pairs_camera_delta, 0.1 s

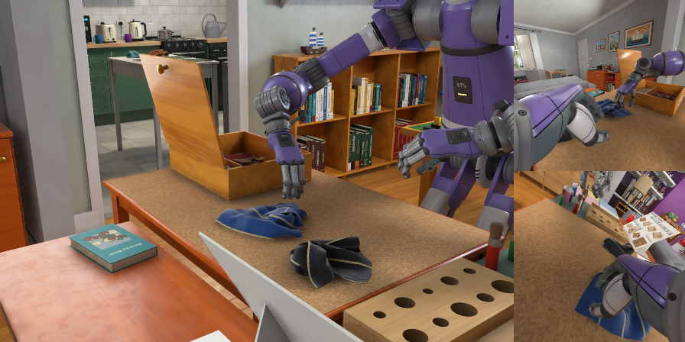R 84 46 1232, 0 95 30, 31 29 -91, 32, tips 15 23 125, 21 70 125, 4 70 125, -12 71 122. L 321 -9 1050, -36 58 73, 93 25 26, 24, tips 15 -27 124, 21 -66 125, 4 -66 125, -13 -66 121. Base. Camera 1239, -1 -95 -30

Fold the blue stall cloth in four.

R: position x=+3 y=+13 z=+3 rotation rx=+0.0 ry=+2.1 rz=+0.7 grip=+1 thumb thumb_x=+0 thumb_y=+0 thumb_z=+0 index index_x=+0 index_y=+0 index_z=+0 middle middle_x=+0 middle_y=+1 middle_z=+1 ring ring_x=+0 ring_y=+0 ring_z=+0 | L: position x=+0 y=+0 z=+0 grip=+1 thumb thumb_x=+0 thumb_y=+0 thumb_z=+0 index index_x=+0 index_y=+0 index_z=+0 middle middle_x=+0 middle_y=+0 middle_z=+0 ring ring_x=+0 ring_y=+0 ring_z=+1 | base forward=+0 left=+0 turn_left=+0.0
